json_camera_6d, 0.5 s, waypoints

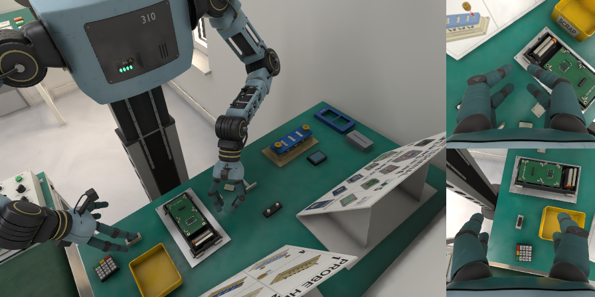R -280 196 675, 42 26 87, 73 47 -50, 112, tips 19 -66 131, 19 66 131, -19 66 131, -19 -66 131. L 10 161 750, -5 98 20, -98 -8 16, 21, tips 19 18 131, 19 -19 131, -19 -19 131, -19 19 131. Base. Camera 741, -6 -68 -73
{"right": {"position": [-0.280, 0.196, 0.675], "rotation": [0.543, -0.840, -0.008, 0.727, 0.475, -0.496], "gripper": 0.112, "thumb": [0.019, -0.066, 0.131], "index": [0.019, 0.066, 0.131], "middle": [-0.019, 0.066, 0.131], "ring": [-0.019, -0.066, 0.131]}, "left": {"position": [0.010, 0.161, 0.750], "rotation": [-0.169, 0.191, -0.967, -0.984, -0.082, 0.156], "gripper": 0.021, "thumb": [0.019, 0.018, 0.131], "index": [0.019, -0.019, 0.131], "middle": [-0.019, -0.019, 0.131], "ring": [-0.019, 0.019, 0.131]}, "base": [0.000, 0.000, 0.000]}

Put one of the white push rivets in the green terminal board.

{"right": {"position": [-0.280, 0.196, 0.675], "rotation": [0.543, -0.840, -0.008, 0.727, 0.475, -0.496], "gripper": 0.112, "thumb": [0.019, -0.066, 0.131], "index": [0.019, 0.066, 0.131], "middle": [-0.019, 0.066, 0.131], "ring": [-0.019, -0.066, 0.131]}, "left": {"position": [0.109, 0.150, 0.749], "rotation": [-0.629, 0.011, -0.777, -0.669, -0.518, 0.534], "gripper": 0.017, "thumb": [0.019, 0.017, 0.132], "index": [0.019, -0.017, 0.131], "middle": [-0.019, -0.017, 0.131], "ring": [-0.019, 0.017, 0.131]}, "base": [0.000, 0.000, 0.000]}
